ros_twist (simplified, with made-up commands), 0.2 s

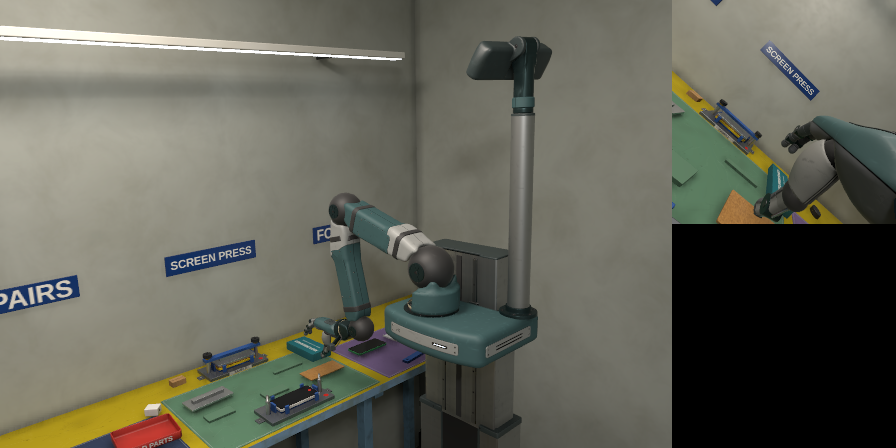R 75 -479 153, 0 -57 -82, 0 -82 57, 80, tips 15 0 124, 21 94 126, 4 95 126. Base. Camera 1076 867 871, -62 -76 -19, -77 64 -4

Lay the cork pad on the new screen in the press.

twist: {linear: {x: 0.000, y: 0.000, z: 0.000}, angular: {x: 0.00, y: 0.00, z: 0.00}}
gripper: {position: 0.080}
thumb: {thumb_x: 0.000, thumb_y: 0.000, thumb_z: 0.000}
index: {index_x: 0.000, index_y: 0.000, index_z: 0.000}
middle: {middle_x: 0.000, middle_y: 0.000, middle_z: 0.000}
cmd_vel: {linear: {x: -0.222, y: 0.000}, angular: {z: 0.00}}
